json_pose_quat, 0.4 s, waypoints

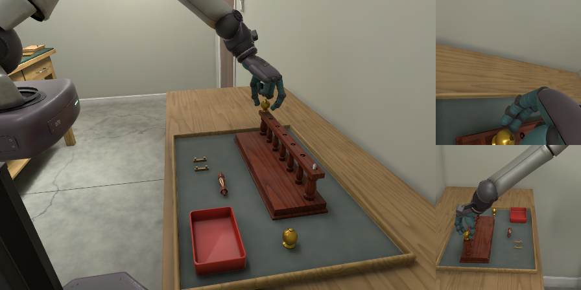R 642 153 989, -1 -1 -100, 77 -64 0, 36, tips 15 21 124, 23 72 125, 6 73 125, -10 41 62, -21 39 56. Base. Camera 393 -567 1265, 13 87 -48, 99 -16 -2
{"arm": {"position": [0.642, 0.153, 0.989], "rotation": [0.001, 0.906, 0.424, -0.005], "gripper": 0.036, "thumb": [0.015, 0.021, 0.124], "index": [0.023, 0.072, 0.125], "middle": [0.006, 0.073, 0.125], "ring": [-0.010, 0.041, 0.062], "little": [-0.021, 0.039, 0.056]}, "base": [0.000, 0.000, 0.000]}

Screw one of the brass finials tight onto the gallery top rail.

{"arm": {"position": [0.639, 0.153, 0.988], "rotation": [-0.002, 0.656, 0.755, -0.003], "gripper": 0.037, "thumb": [0.016, 0.021, 0.124], "index": [0.023, 0.073, 0.125], "ring": [-0.010, 0.041, 0.066], "little": [-0.021, 0.039, 0.058]}}
